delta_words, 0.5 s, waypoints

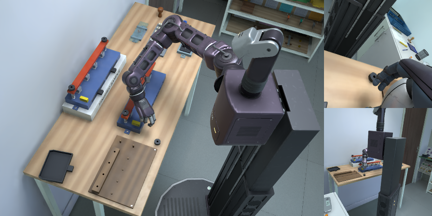R 36 1218 829, 1 100 -2, 63 -2 -78, 37, tips 13 15 105, 20 64 106, 5 64 106, -8 34 55, -18 32 50. Base. Camera 1284, 7 80 59, 100 -8 0

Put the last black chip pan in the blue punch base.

R left 69 up 30 near 49 tipnear 1 cw 34 tipright 1 open 1t500500500i500500500m500500500r500500500l500500500
